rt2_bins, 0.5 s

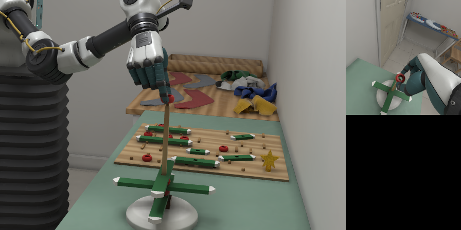R 494 -688 283, 34 -6 -94, -16 -99 0, 13, tips 15 26 124, 15 64 125, 7 45 62, -10 43 56, -22 42 51. Base. Camera 455 -1664 513, 5 96 -27, 100 -4 5

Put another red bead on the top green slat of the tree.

0 129 128 92 128 128 128 255 128 128 128 128 128 128 128 128 128 128 128 128 128 128 128 128 128 128
